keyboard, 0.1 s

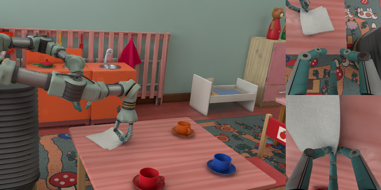R -31 646 1319, -4 100 -7, 100 4 2, 5, tips 0 -13 144, 8 5 143, -8 4 143. L -266 570 1485, 23 81 -54, -64 -30 -71, 40, tips 0 28 146, 24 -14 146, -24 -14 147. Camera 1128, 3 31 95, 100 -8 0

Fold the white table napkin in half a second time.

R> z26 index 1 1 0
